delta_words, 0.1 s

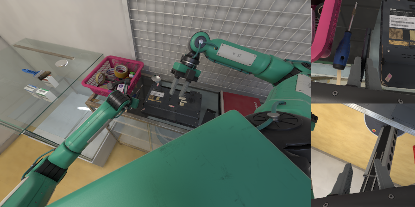R 94 401 345, -33 81 -49, 90 42 8, 40. L -126 564 426, 15 78 60, 93 8 -35, 9. Camera 646, 0 81 58, 100 0 0

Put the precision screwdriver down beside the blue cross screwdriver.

R left 2 away 2 tipaway 0 L right 1 down 30 away 9 tipnear 7 ccw 3 tipleft 5 close 9
